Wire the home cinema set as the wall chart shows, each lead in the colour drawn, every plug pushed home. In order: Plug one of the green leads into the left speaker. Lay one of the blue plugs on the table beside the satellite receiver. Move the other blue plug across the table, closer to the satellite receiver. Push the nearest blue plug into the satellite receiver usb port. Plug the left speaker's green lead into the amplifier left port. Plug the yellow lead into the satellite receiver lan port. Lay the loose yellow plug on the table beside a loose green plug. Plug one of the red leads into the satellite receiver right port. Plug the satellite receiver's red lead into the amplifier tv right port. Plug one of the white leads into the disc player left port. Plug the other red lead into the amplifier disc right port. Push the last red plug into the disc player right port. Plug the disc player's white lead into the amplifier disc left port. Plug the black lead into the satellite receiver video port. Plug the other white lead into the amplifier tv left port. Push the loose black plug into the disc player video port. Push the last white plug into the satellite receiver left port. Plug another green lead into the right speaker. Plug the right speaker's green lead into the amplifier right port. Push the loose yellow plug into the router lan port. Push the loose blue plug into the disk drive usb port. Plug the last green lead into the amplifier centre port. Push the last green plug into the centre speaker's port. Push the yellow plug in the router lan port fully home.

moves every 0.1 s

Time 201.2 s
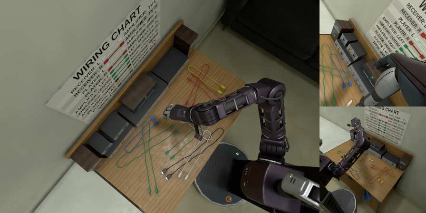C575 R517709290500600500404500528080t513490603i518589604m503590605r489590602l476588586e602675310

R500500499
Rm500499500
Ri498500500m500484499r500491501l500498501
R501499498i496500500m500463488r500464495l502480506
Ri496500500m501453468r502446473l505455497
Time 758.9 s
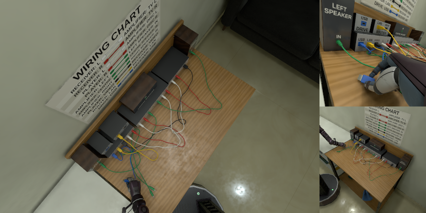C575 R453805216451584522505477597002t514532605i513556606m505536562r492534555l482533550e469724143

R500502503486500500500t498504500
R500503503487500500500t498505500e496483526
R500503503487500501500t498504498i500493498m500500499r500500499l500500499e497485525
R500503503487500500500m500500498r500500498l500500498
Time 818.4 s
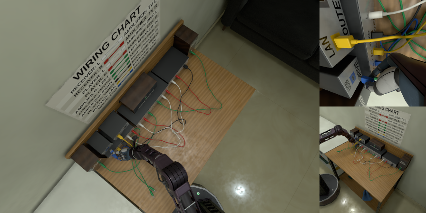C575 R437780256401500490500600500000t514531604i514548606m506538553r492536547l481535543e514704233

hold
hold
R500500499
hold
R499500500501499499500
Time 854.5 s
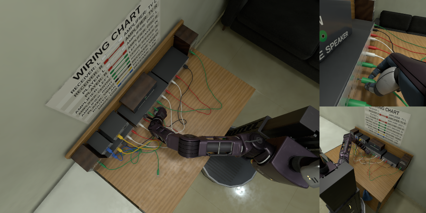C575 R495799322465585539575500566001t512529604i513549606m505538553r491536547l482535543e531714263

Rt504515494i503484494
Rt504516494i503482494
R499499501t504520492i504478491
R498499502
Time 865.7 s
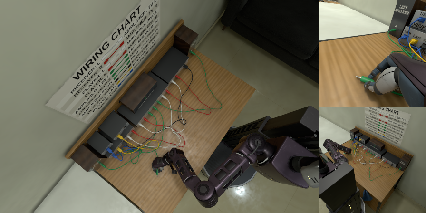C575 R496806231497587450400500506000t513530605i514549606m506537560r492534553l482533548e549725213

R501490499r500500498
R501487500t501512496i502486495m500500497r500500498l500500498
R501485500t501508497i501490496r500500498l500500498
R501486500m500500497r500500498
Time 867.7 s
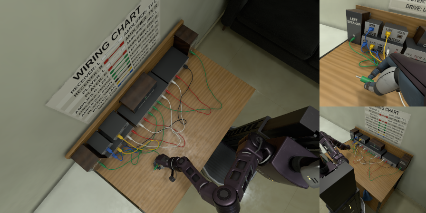C575 R495783239467587463425500566001t513530605i514549606m506537554r492535548l482534544e562697212

R503493510500519500500e508493498
R503493510500519500500
R503494510501519500500
R502495511501518500500
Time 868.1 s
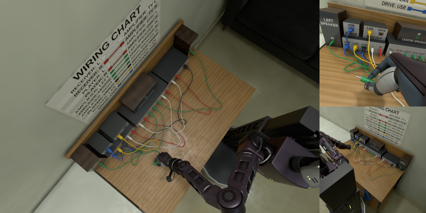C575 R496780244458587474447500585001t513530605i514549606m506537554r492535548l482534544e566696210

R502495511500518500500
R503495511500519500500
R503495511500519500500
R503495511500519500500
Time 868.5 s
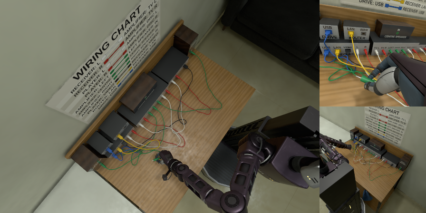C575 R497779249452587486472500596001t513530605i514549606m506537554r492535548l482534544e568698207

R503495511500519500500t503509497r500501500
R504496511501518500500e498505498
R504497511501518500500e495502502
R503496512500519500500e492500505
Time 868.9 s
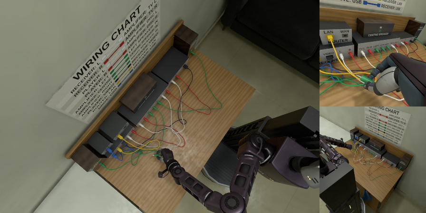C575 R498777254450587500500500600001t515530605i514549606m506537554r492535548l482534544e568700206

R503496512500519500500e490498508
R504497511500519500500e489496510
R504497511500519500500e487496513
R504497511501518500500e487498512
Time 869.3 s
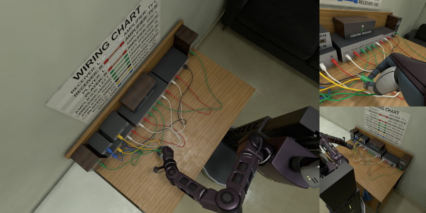C575 R499776260452587514529500596001t515530605i514549606m506537554r492535548l482534544e563698210

R504498511501518500500
R504498512500519501500
R504498512500519500500t500509497
R504498511500518500500
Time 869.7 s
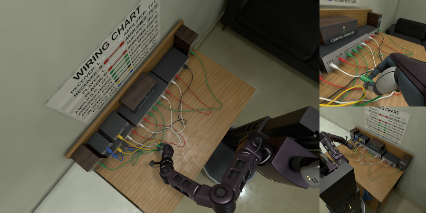C575 R500775265458587527554500584001t515530605i514549606m506537554r492535548l482534544e558700214

R504498511500518500500
R504497512500519500500
R504497512500519500500
R503498512500519500500
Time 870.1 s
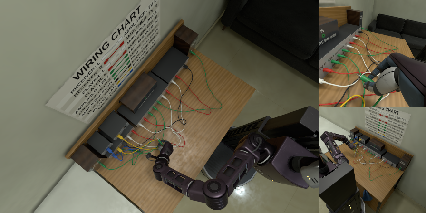C575 R502774271467587538575500566001t515529605i514549606m506537554r492535548l482534544e552702218

R503497512500518500500
R504498511500517500500
R503498507500511500500
hold
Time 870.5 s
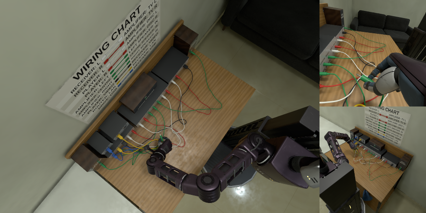C575 R503774275477587544588499547001t515529605i514549606m506537554r492535548l482534544e547705223

hold
hold
hold
Rt499509497
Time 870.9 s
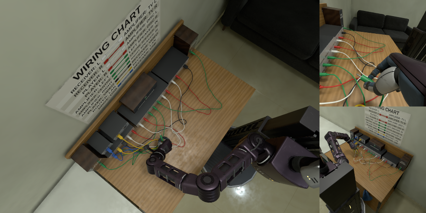C575 R503774275477587544589499546001t515530605i514549606m506537554r492535548l482534544e547705223

hold
hold
hold
hold
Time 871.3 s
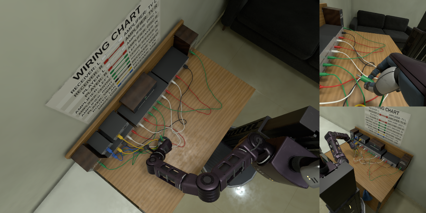C575 R503774275477587544589499546001t514530604i514549606m506537554r492535548l482534544e547705223

hold
hold
hold
hold
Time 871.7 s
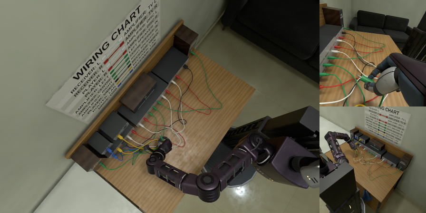C575 R503774275477587544589499547001t514530604i514549606m506537554r492535548l482534544e547705223

hold
hold
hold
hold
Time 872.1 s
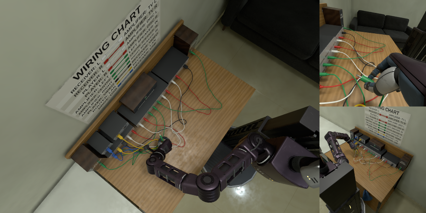C575 R503774275477587544589499547001t514530604i514549606m506537554r492535548l482534544e547705223

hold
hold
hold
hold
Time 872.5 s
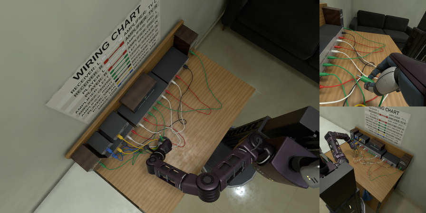C575 R503774275477587544589499547001t514529604i514549606m506537554r492535548l482534544e547705223

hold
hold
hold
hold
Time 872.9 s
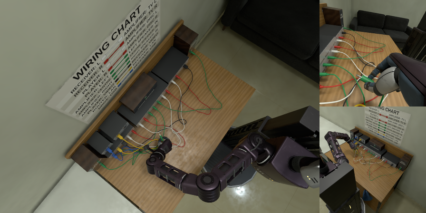C575 R503774275477587544589499547001t514529604i514549606m506537554r492535548l482534544e547705223

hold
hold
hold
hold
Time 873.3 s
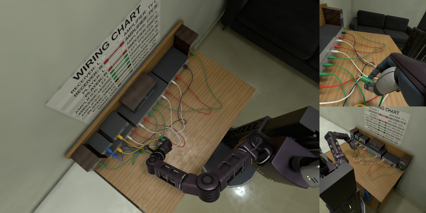C575 R503774275477587544589499547001t513529604i514549606m506537554r492535548l482534544e547705223

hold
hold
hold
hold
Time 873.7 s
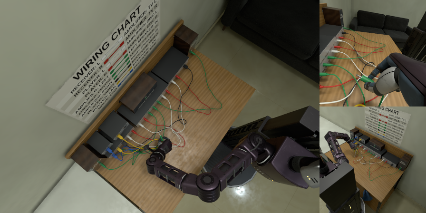C575 R503774275477587544589499547001t513529604i514549606m506537554r492535548l482534544e547705223

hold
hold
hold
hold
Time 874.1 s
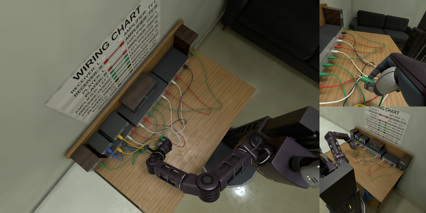C575 R503774275477587544589499547001t513529604i514549606m506537554r492535548l482534544e547705223

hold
Rt502509498
hold
hold
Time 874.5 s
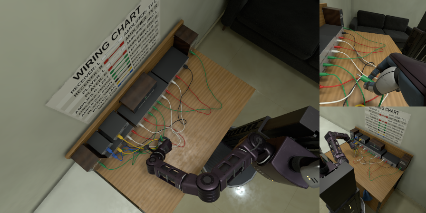C575 R503774275477587544589499547001t515529605i514549606m506537554r492535548l482534544e547705223

hold
hold
hold
hold
hold
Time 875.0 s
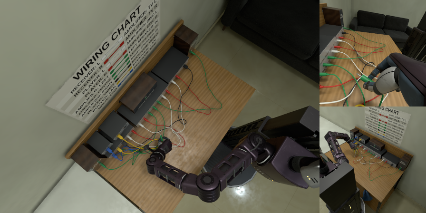C575 R503774275477587544589499547001t515529605i514549606m506537554r492535548l482534544e547705223

Rt499510497
hold
hold
hold
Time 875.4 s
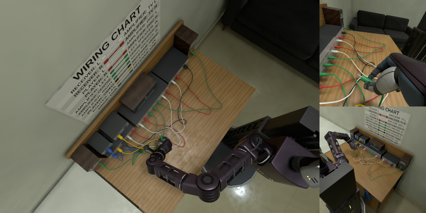C575 R503774275477587544589499547001t514529605i514549606m506537554r492535548l482534544e547705223

hold
hold
hold
hold
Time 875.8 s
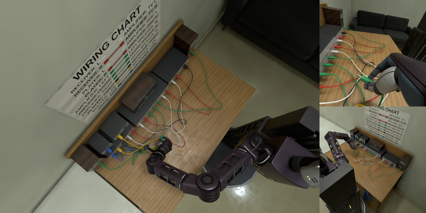C575 R503774275477587544589499547001t514529605i514549606m506537554r492535548l482534544e547705223

hold
hold
hold
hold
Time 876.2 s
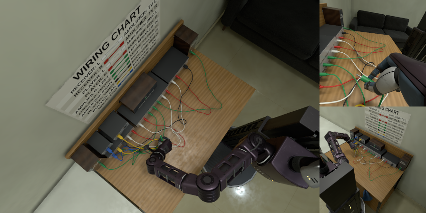C575 R503774275477587544589499547001t514529605i514549606m506537554r492535548l482534544e547705223

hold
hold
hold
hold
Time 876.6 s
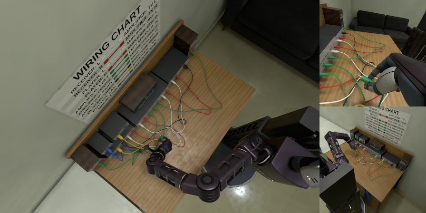C575 R503774275477587544589499547001t514529605i514549606m506537554r492535548l482534544e547705223

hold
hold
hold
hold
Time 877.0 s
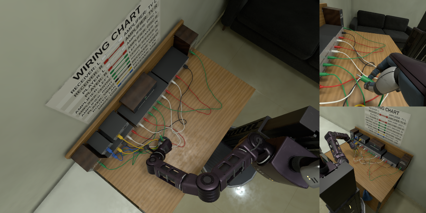C575 R503774275477587544589499547001t514529605i514549606m506537554r492535548l482534544e547705223

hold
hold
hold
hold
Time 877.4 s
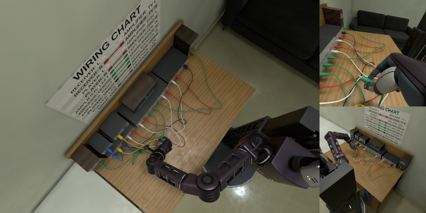C575 R503774275477587544589499547001t513529605i514549606m506537554r492535548l482534544e547705223

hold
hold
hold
Rt502509497
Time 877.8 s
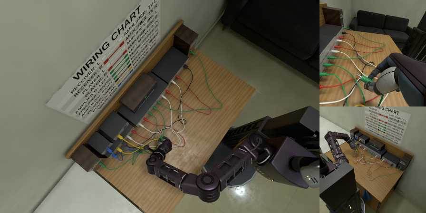C575 R503774275477587544589499547001t513529605i514549606m506537554r492535548l482534544e547705223

hold
hold
hold
hold
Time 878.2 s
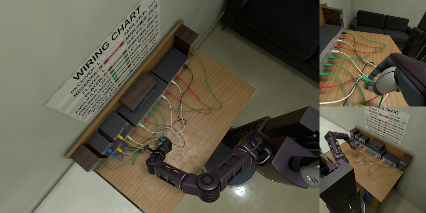C575 R503774275477587544589499547001t515529605i514549606m506537554r492535548l482534544e547705223

hold
hold
hold
hold
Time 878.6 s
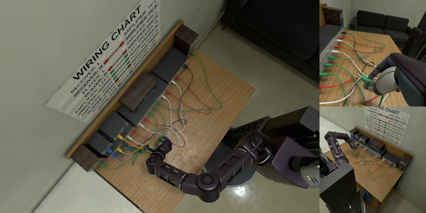C575 R503774275477587544589499547001t515529605i514549606m506537554r492535548l482534544e547705223

hold
hold
Rt499509497
hold
hold
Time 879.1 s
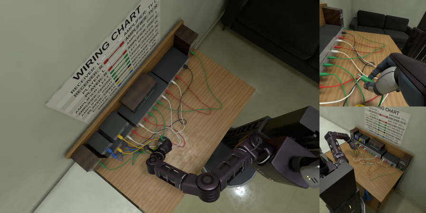C575 R503774275477587544589499547001t514529605i514549606m506537554r492535548l482534544e547705223

R502499510500504501500
R502499519500507501500
R502499527500510500500e486500522
R503498531500512500500
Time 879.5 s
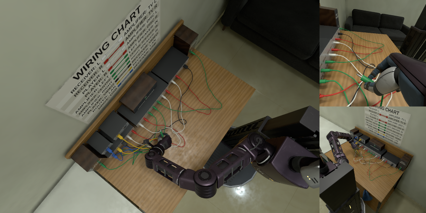C575 R503774282481587546593500538001t514529605i514549606m506537554r492535548l482534544e544705228

R503498533500511500500
R503498533500510500500
R503498534
R503498534t501510497i501489496
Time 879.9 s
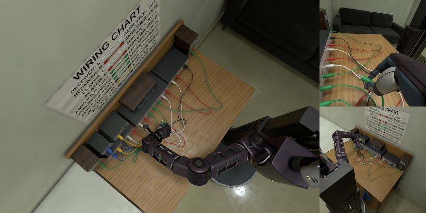C575 R504773297488587548597500525001t514529605i514549606m506537554r492535548l482534544e538706239

R503498534t501512496i501487495m500501499r499501499
R502498533501498500500t501514496i502486495l500501499
R500499533501496500500t501515495i503485494
R499499533500494501500t501517494i503483494m500500499r500500499
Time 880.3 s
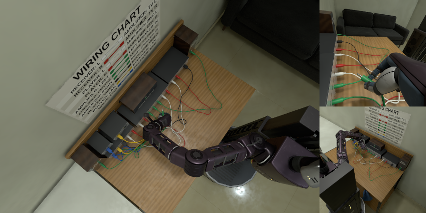C575 R504773311487587548596499527001t514529605i513549606m506538554r491536548l482535543e536706246

R498500532500491501500t501519493i503481493
R497501531500487500500
R495501526500484500500t501518493i502481492
R493501519501482500500
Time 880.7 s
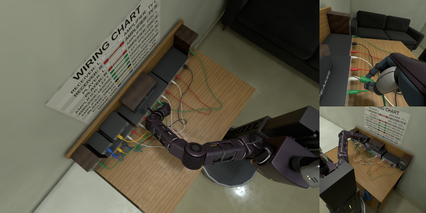C575 R502773324478587545590500544001t513530605i518548607m506538553r491536547l482535543e535706253

R490501511501482500500
R486501505500482500500e501496505
R483502500500483501500t503516495i503485494
R483502497500483501500t502511496i502490496
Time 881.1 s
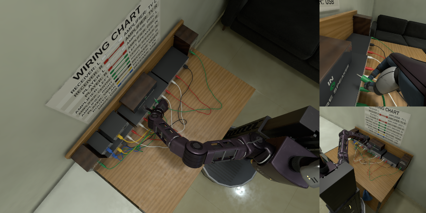C575 R495774327467587537575500566001t514529605i513548606m506538553r491536547l482535543e535704254

R482503499500484500500t501509497i501491497
R483503503500486500500t500510497
R490502504500492500500i502489497m500500501
R498500501500497501500i502490497
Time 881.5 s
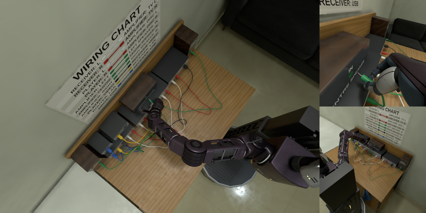C575 R488776328461587530561500579001t515529605i513549606m506538553r491536547l482535543e535705255

Rt499509497r500500501l501500501
hold
hold
hold
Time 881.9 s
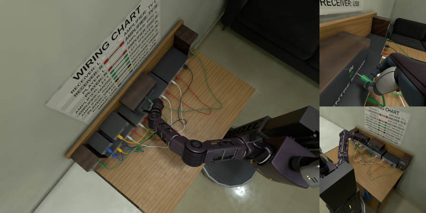C575 R488776328460587530561500580002t515529605i514549606m506538554r491536548l482535543e535704255

R500499501499497497500t499511496i501489496
R499499503497495495500
R499500503495494494500m500500499r500500499
R499500503495493494500t500511497l500500499
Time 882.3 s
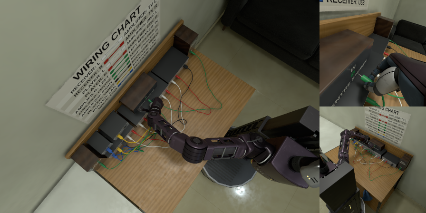C575 R488776328464590524556500583001t514529605i513549606m506538554r491536548l482535544e535703259

R499499503496493495500
R498498502496494495500
R498499502
R499500502
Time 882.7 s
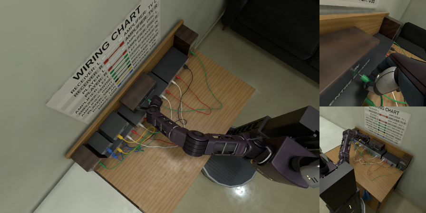C575 R487776329469594516549501587001t514529605i513549606m506538553r491536547l482535543e536701265

R498499502
R497499502500502500500
R496499502501504500500
R497500502501504500500
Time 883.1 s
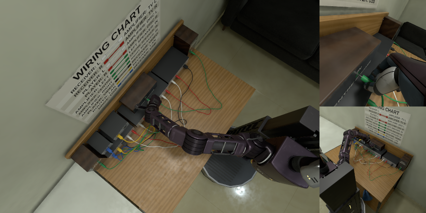C575 R485776330470594518551501586002t513529605i513549606m506538553r491536547l482535543e535703266

R498500501t500514496i502487496
Rt502516495i503485495
Rt502517494i503483494
Rt503518493i504480492
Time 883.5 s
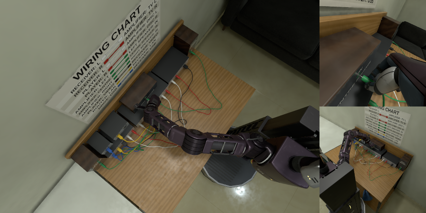C575 R485776331470594519553500585001t512530605i514550607m506538553r491536547l482535543e535704266

R499499500t503520492i503478491
Rt503521491i504477490
R498499501i505477489
R496499501i504476489
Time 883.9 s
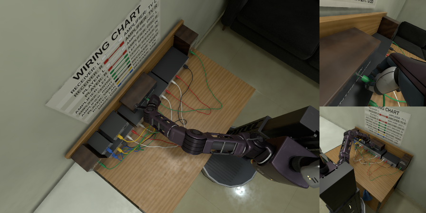C575 R485776331470594519553500585000t512531605i513549606m506538553r491536547l482535543e534704266

R495499501t504521491
Ri504477490
hold
R499499500
